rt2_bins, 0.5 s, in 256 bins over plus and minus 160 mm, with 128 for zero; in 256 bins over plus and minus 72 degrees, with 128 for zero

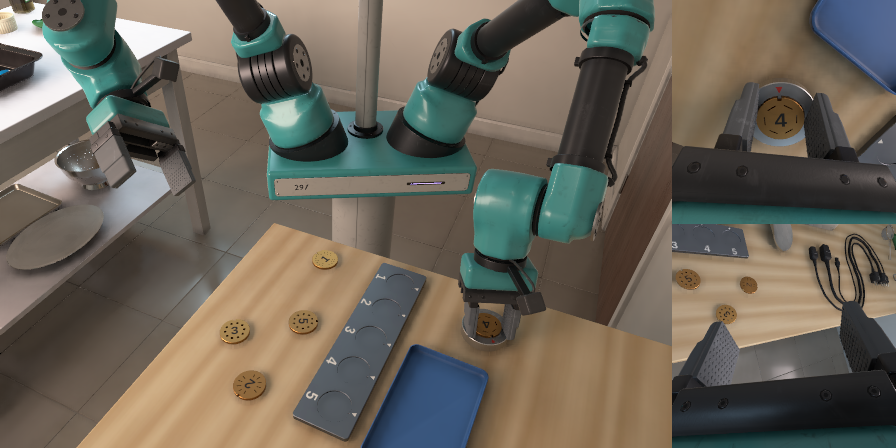R 563 -346 249, 77 41 -49, 64 -49 60, 94. L 653 110 34, 30 -4 -95, -12 -99 0, 44. Camera 1143 -145 637, -77 5 -63, 6 100 0

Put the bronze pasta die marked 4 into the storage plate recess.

0 128 128 128 128 128 128 0 135 92 163 119 125 146 163
